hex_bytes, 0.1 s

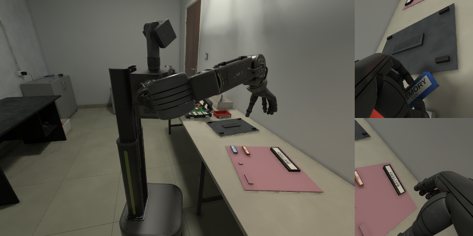R 311 232 575, 0 100 0, 92 0 40, 81, tips 13 -10 103, 18 89 104, 3 90 105, -11 90 102, -24 88 86. L 256 498 1256, -1 100 -1, -79 0 62, 16, tips 15 -19 91, 14 -58 92, 5 -37 57, -8 -34 51, -18 -34 47. Base. Camera 572, 0 41 91, 100 -1 0

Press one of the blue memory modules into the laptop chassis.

8008008008008008000008008008008008008008008008008008008008008008007318578037F6803639D61800800800800800800800800800800800800800800800800800800
